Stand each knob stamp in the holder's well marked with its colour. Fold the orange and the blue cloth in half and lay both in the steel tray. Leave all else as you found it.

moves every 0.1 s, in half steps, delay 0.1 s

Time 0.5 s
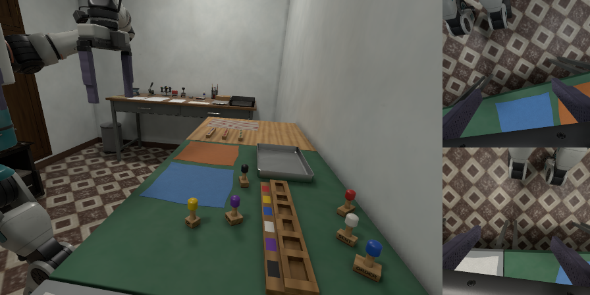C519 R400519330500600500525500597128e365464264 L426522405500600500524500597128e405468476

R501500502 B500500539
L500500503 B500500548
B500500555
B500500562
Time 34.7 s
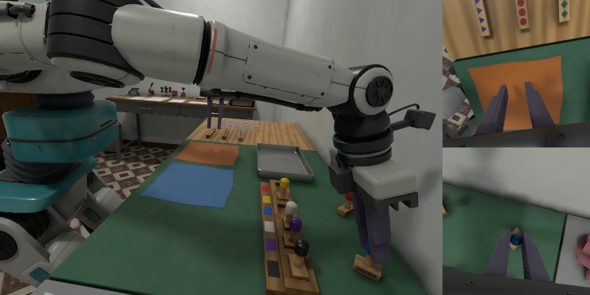C519 R567566320534594498496499400019e470492311 L495557475497598481599500484032e435490530

R500500500500500500500
hold
hold
R500488500
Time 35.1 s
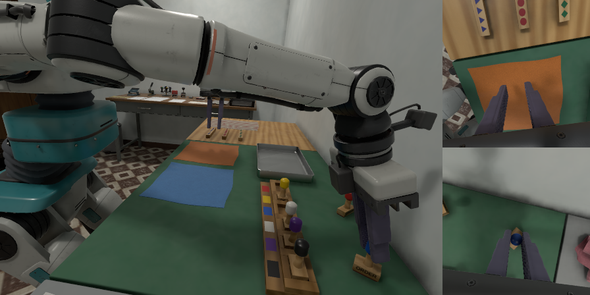C519 R567566320534594498496500400019e470492311 L495557475497598481599500484032e435490530

R500472500
R500446500
R500426500
R498422504500504500500
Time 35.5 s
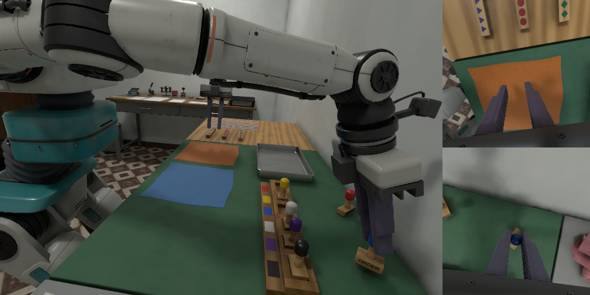C519 R567558320534594499496500400019e470487311 L495557475497598481599500484032e435490530

R493432510500510500500e495456504
R481454524500522500500
R469476538498536501500
R459494553498548501500
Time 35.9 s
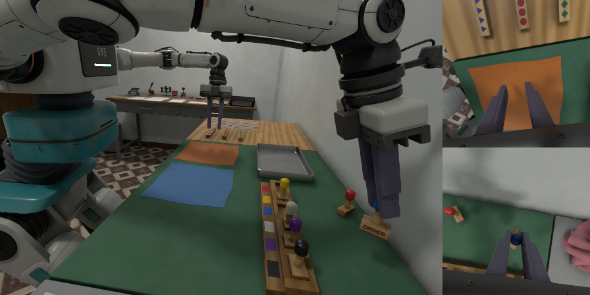C519 R565545323534594496487500401019e468480310 L495558475497598481599500484032e435490530

R452500563501556502500 L500500500
R449500568501560502500
R449500568500560500500
R447500567500560500500
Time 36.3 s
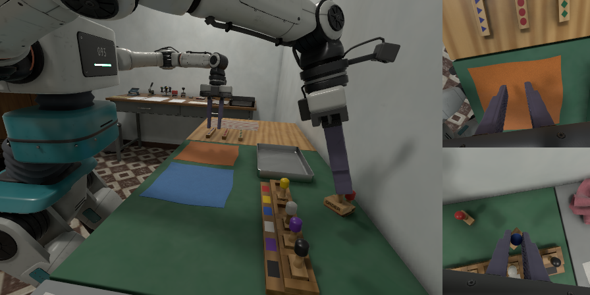C519 R554545338528594481445500417019e469473316 L495557475497598481599500484032e435490530

R448500564500560500500
R454504559501552502500
R463514550501544502500
R474534532500530500500
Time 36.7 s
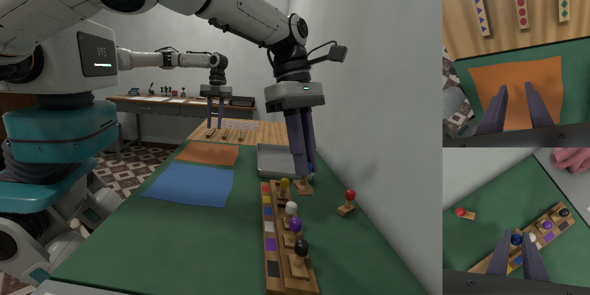C519 R544545350520594472419500442019e471471324 L495557475497598481599500484032e435490530

R486552515500514500500
R495558506
R500550503502502499500
R500530500
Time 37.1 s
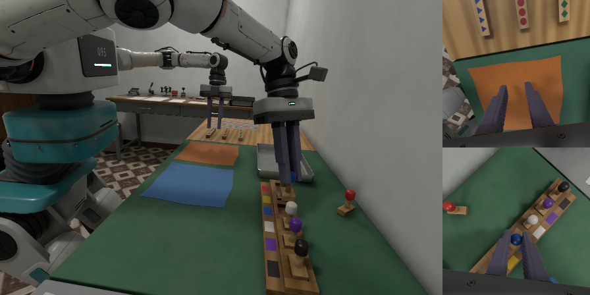C519 R540556355515594469411500454019e474476329 L495557475497598481599500484032e435490530

R500512500
R500504500
hold
hold
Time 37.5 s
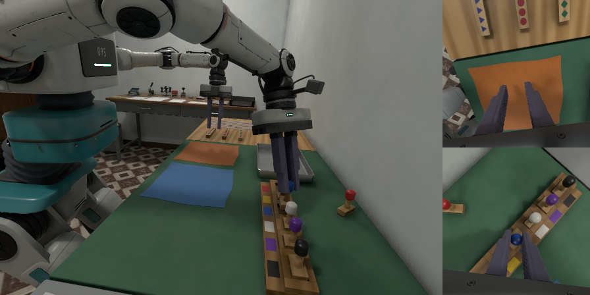C519 R540559355516594470411500455019e474477328 L495557475497598481599500484032e435490530

hold
R499506498
R499514498
R499520498
R500518500500500500519
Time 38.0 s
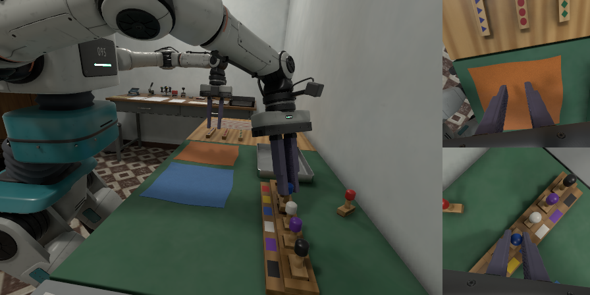C519 R540560354516594470411500455019e474478328 L495557475497598481599500484032e435490530

R500512500
R500506500
hold
hold
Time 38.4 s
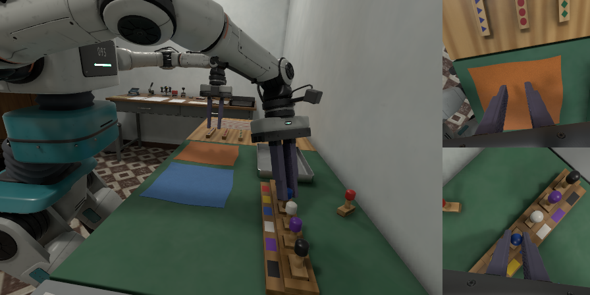C519 R540563354516594470411500455019e475479328 L495557475497598481599500484032e435490530

hold
hold
hold
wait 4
R500488500
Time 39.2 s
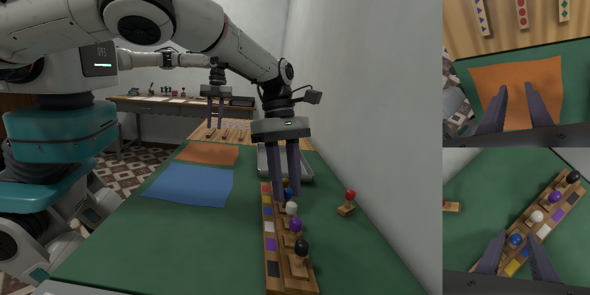C519 R540563354516594470411500455038e475479328 L495557475497598481599500484032e435490530

R503474500500498500500
R508456501497492500500
R520446503496484498508
R538450507494470495500
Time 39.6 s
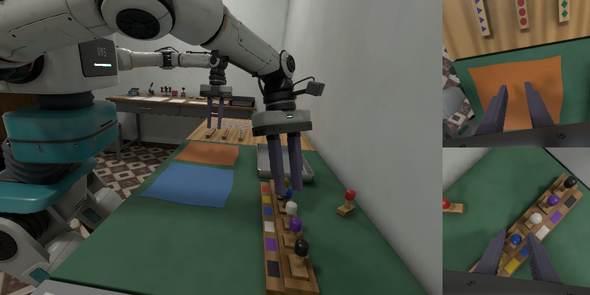C519 R541558354516594469412500453038e474477328 L495557475497598481599500484032e435490530

R553466508491458494500
R566482508488448491500
R573494511489440488500e500500500
R575498514492438486500
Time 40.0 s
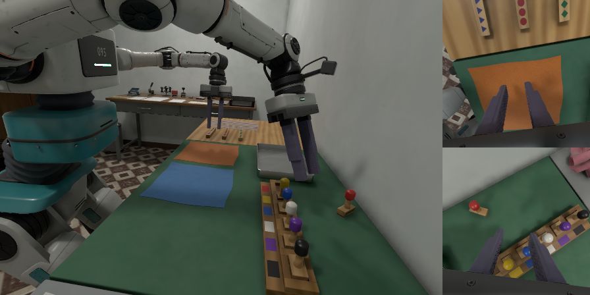C519 R554550356532590471434500425046e474475330 L495557475497598481599500484032e435490530

R575498517494440485500
R575504517494442485500
R575512517496444485500
R568524514499458488500
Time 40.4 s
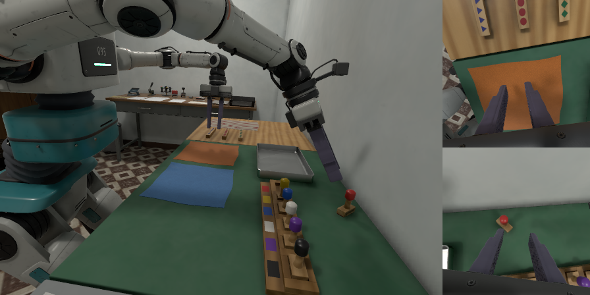C519 R568550359549585483468500405046e474477329 L495557475497598481599500484032e435490530

R556532511500474493500
R537530510499488496500
R521524504500496497500
R510514500
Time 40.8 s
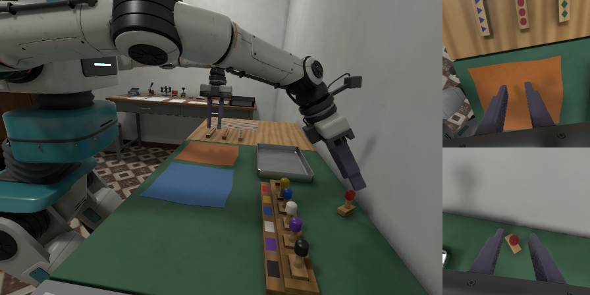C519 R580556362557582494490499401046e477487332 L495558475497598481599500484032e435490530

hold
hold
hold
R500510500
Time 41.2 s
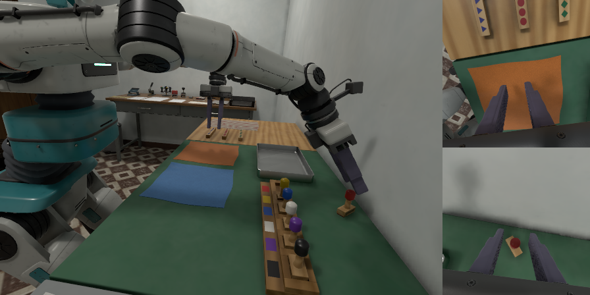C519 R581557362557582494490500400046e477488333 L495557475497598481599500484032e435490530

R500524500
R498538501
R499540498500500500460
R499526498500500500460
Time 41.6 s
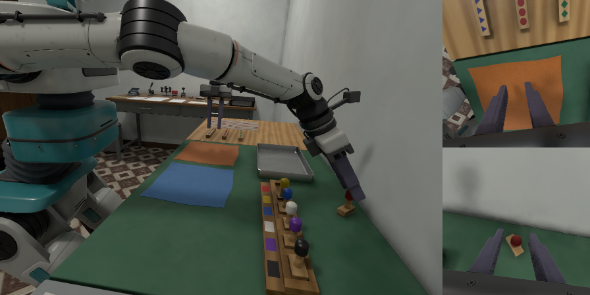C519 R581563362557582494490500400046e477490333 L495557475497598481599500484032e435490530

R500510500500500500460
hold
R500502500500500500472
hold
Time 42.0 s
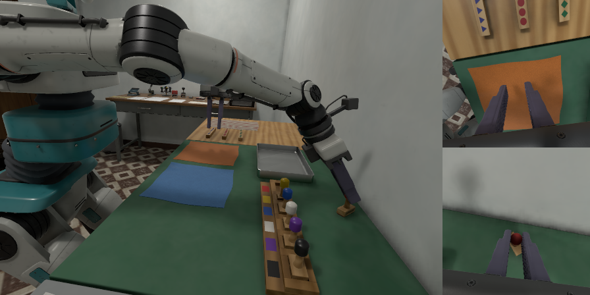C519 R581565362557582494490500400019e477492333 L495557475497598481599500484032e435490530

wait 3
R500490500
R500476500
R494456505500494500500
R481446512500486500500
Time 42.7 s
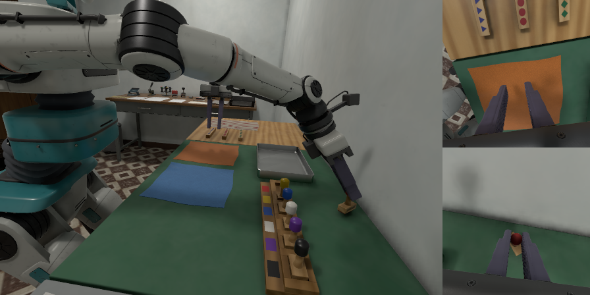C519 R581562362557582495491500400019e477491333 L495557475497598481599500484032e435490530

R460450523500472500500
R439462535501458502500
R427478542501448502500e471470427
R421490544501444502500
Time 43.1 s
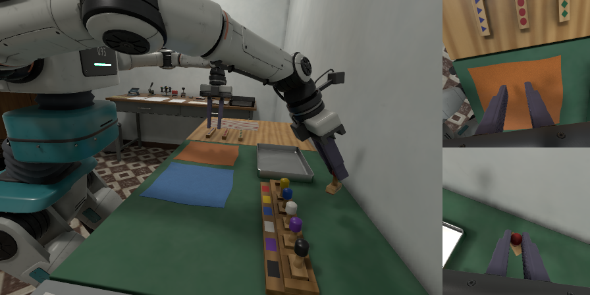C519 R569552369557582512520500402019e472481317 L495558475497598481599500484032e435490530

R417500546501444502500
R417504546501444502500
R422512543500446500500
R432518536500454500500
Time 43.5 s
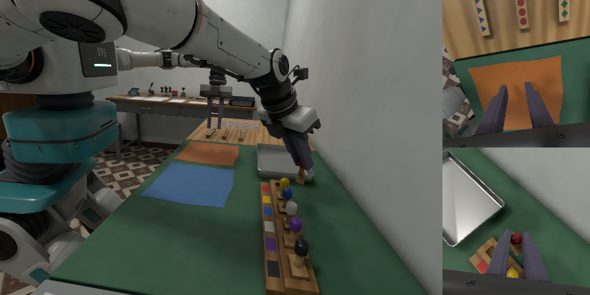C519 R553552377549582531554500416019e467481308 L495557475497598481599500484032e435490530

R455526523501470502500
R477532512500484503500
R492522506
R497510502500498500500
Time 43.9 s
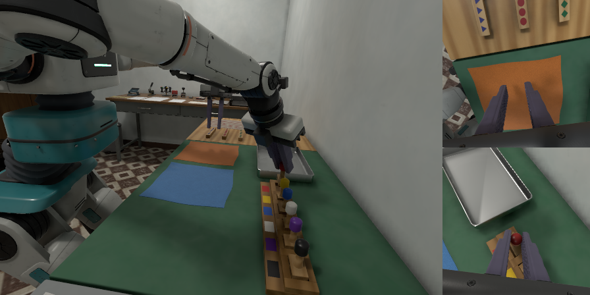C519 R545558382541582539569500428019e465485303 L495557475497598481599500484032e435490530

hold
hold
hold
R502508499
R503514498
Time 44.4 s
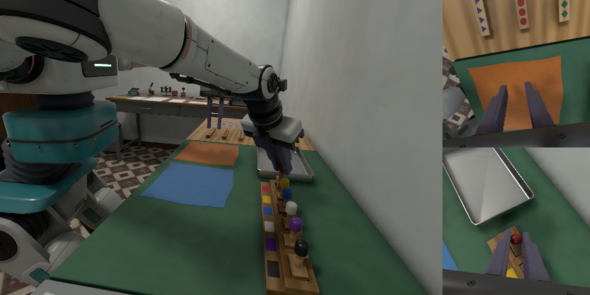C519 R545558382541582540570500428019e465486303 L495557475497598481599500484032e435490530

R503520498
R500520500500500500519
R500514500
R500506500
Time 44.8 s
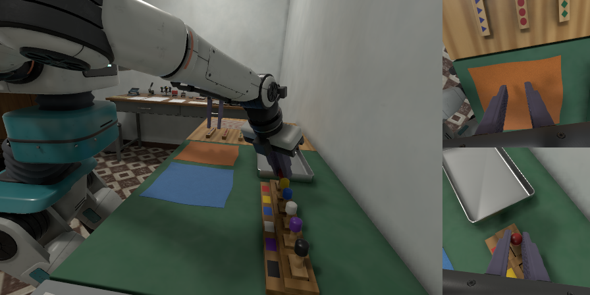C519 R545562382541582540570500428019e466488304 L495557475497598481599500484032e435490530

hold
hold
hold
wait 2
R500486500
